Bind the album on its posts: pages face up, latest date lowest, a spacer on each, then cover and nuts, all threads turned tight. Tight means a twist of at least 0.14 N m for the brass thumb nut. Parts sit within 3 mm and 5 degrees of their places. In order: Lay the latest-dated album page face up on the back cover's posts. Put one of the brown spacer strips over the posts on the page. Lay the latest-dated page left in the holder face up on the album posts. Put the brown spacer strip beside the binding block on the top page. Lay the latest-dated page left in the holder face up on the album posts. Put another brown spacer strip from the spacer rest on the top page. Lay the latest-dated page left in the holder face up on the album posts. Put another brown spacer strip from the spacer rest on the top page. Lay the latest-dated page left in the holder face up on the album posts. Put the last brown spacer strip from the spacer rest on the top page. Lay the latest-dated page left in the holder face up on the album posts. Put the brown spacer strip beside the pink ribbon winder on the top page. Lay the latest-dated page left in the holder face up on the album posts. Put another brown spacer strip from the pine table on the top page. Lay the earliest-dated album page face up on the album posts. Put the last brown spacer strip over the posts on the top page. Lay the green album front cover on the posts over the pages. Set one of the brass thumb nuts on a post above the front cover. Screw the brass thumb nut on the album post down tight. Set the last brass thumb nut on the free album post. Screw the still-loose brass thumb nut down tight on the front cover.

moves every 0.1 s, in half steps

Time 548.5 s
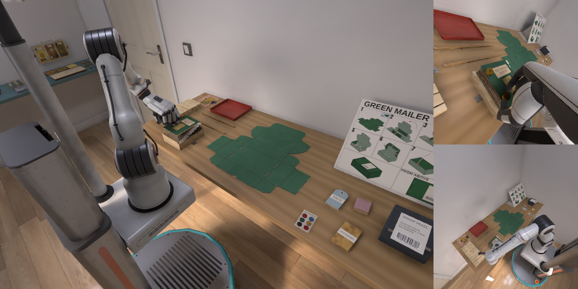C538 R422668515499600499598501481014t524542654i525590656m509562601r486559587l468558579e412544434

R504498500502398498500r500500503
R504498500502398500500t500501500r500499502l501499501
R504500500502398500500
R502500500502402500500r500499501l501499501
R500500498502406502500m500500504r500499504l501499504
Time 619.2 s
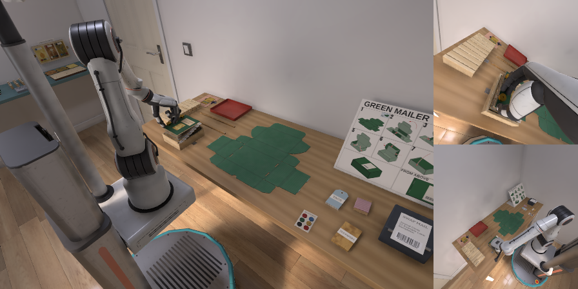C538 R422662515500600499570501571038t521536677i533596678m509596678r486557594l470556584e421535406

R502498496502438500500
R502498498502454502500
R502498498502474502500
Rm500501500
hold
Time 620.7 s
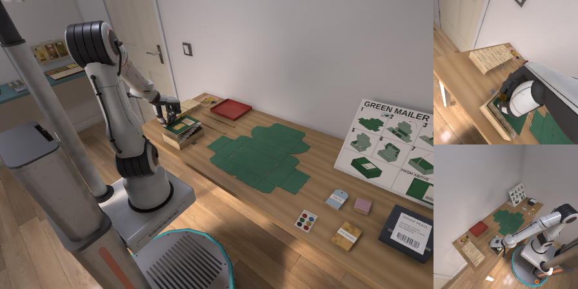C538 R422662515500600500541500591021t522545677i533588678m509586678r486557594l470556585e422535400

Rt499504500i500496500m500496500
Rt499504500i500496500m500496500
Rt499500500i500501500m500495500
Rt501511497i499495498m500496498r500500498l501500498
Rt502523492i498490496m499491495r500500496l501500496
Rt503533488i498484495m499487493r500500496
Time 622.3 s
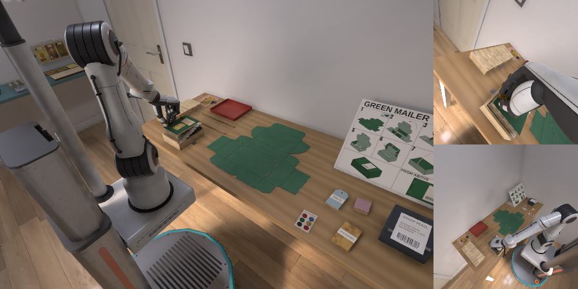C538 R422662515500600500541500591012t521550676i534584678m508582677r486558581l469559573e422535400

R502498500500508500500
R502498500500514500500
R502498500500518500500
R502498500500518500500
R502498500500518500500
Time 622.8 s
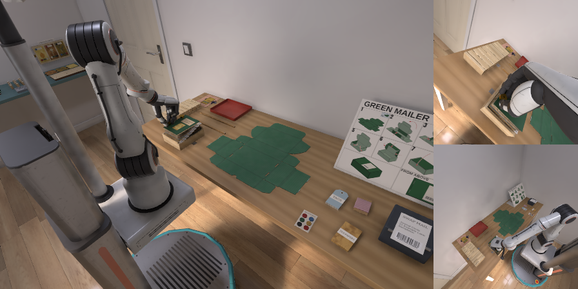C538 R422662515499600500553500585012t519550676i534583678m508583677r486560580l469559572e422535402

R502498500500520500500
R502498498500520500500
R504498498500520500500t509530489m500485493r500502499
R504498500500520500500
R502498500500516498500
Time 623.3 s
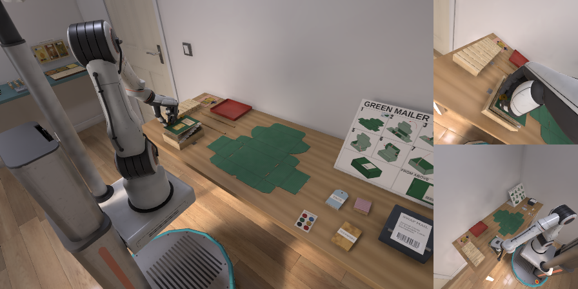C538 R421662515500600501567500575013t516549676i534583677m509584678r486561579l469560572e421535405

R502498498500492500500
Rt512530489
hold
R502498498500502500500
hold
Rt506516496i498493498m499492497
Rt500499500i500499500m500499500
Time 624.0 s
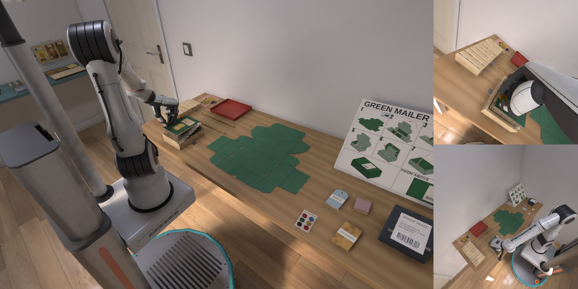C538 R421662515499600501563500578013t518549676i534583678m509584678r486561579l469560572e421535404

Ri500501500m500501500
R502500498t500499500i500501500m500502500
Rt501499500i500502500
Rt501498500i500502500m500503500
Rt502491500i500509500m500508500r500498505l501498505
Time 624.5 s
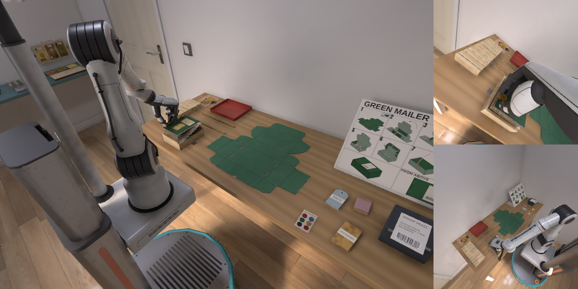C538 R422662515499600501563500577019t517546676i534586678m509586678r486561579l469560572e421535404

Rt504490500i499509500l500498504
Rt504490500i499506500r500497510l501497508
Rt504494500m500502500r500499506l500499504
R502494498t501496500i500503500m500506500r500500505
R502488498t500499500i500504500m500507500r500500503l501500502
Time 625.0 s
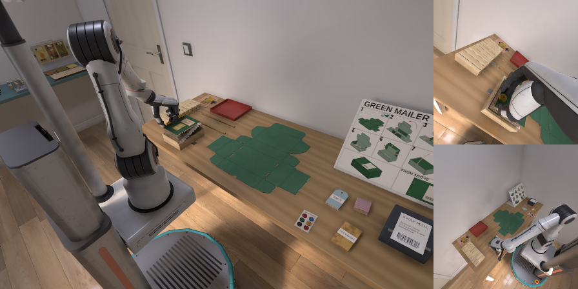C538 R422662515499600501563500578039t522535676i533595678m509595678r486558589l469556579e421535404

R500476498t499497500i500506500m500507500r500500503l501500502
R500462496t499492500i500510500m500509500r500500503l501500502
R501448488t499487500i500514500m500512500r500499502l500500502
R501440478t500484500i500516500m500516500l500500502
R498432470t500483500i500517500m500517500r500499501l500500502
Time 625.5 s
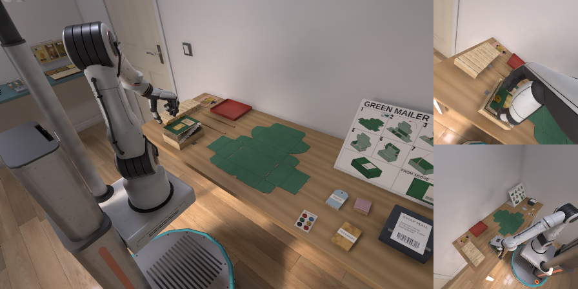C538 R421651513499600501563499577069t521522676i533612678m509612678r486558593l469556583e423535394

R498428466t500482500i500517500m500517500l501499502
R498428464t500482500i500517500m500517500
R500430464t500482500i500514500m500517500
R500442470t501485501i500517500m500517500
R499460478t500487499i500514499m500515500
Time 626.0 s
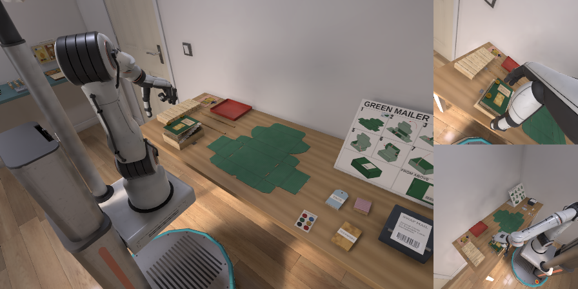C538 R421632504499600502563499577126t521493677i534640679m509640678r486557594l470555585e427537377

R499480488t500492499
R502492496t500495499i500503499
R502498500
hold
hold
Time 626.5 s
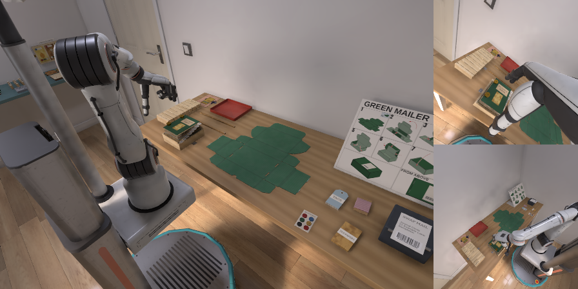C538 R420630503499600501563500578136t521484675i534649677m509649678r486557594l470555585e428538375

hold
hold
hold
hold
hold
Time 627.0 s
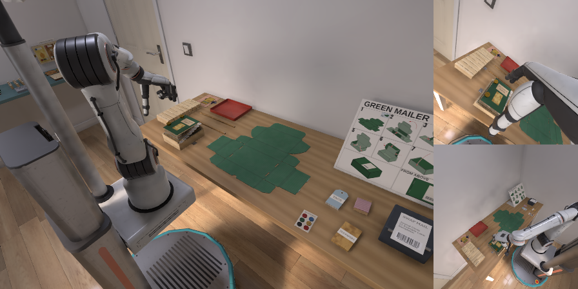C538 R420630503499600501563500578136t521484675i534649677m509649678r486557594l470555585e428538375

hold
hold
hold
hold
hold
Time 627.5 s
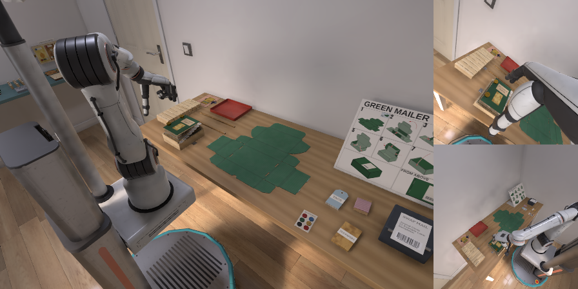C538 R420630503499600501563500578136t521484675i534649677m509649678r486557594l470555585e428538375

done
